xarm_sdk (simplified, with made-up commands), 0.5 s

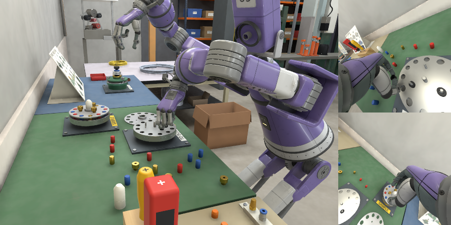R 557 -198 342, 0 0 -100, 98 20 0, 34, tips 15 22 124, 23 71 125, 6 71 125, -10 40 66. L 462 5 76, -1 1 -100, -73 -68 0, 4, tips 18 -32 106, 18 -59 108, 7 -44 68, -10 -41 61. Base. Camera 702 800 436, -28 -90 -34, -96 29 2
right.set_servo_cartesian([556.6, -198.1, 342.4, -179.9, 0.2, 101.6])
right.set_gripper_position(301)
right.move_thumb(15.2, 22.2, 124.1)
right.move_index(23.4, 70.9, 125.2)
right.move_middle(6.0, 71.4, 125.1)
right.move_ring(-10.0, 40.1, 66.1)
left.set_servo_cartesian([462.0, 5.4, 75.7, -180.0, 0.5, -47.1])
left.set_gripper_position(37)
left.move_thumb(17.7, -32.2, 105.8)
left.move_index(18.2, -59.2, 107.9)
left.move_middle(6.7, -43.8, 68.3)
left.move_ring(-9.9, -41.1, 60.8)
base.move(0.0, 0.0, 0.0)

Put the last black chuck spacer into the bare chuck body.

right.set_servo_cartesian([556.3, -198.2, 342.3, -179.9, 0.1, 101.6])
right.set_gripper_position(303)
right.move_thumb(15.1, 21.4, 124.4)
right.move_index(23.6, 70.1, 125.4)
right.move_middle(6.0, 71.5, 125.0)
right.move_ring(-10.0, 40.1, 66.8)
left.set_servo_cartesian([516.9, -68.0, 76.6, -179.7, 0.0, -39.8])
left.set_gripper_position(2)
left.move_thumb(17.8, -36.3, 104.4)
left.move_index(19.0, -52.7, 105.5)
left.move_middle(6.7, -44.8, 65.4)
left.move_ring(-9.9, -42.1, 58.3)
base.move(-0.1, -0.1, 0.0)
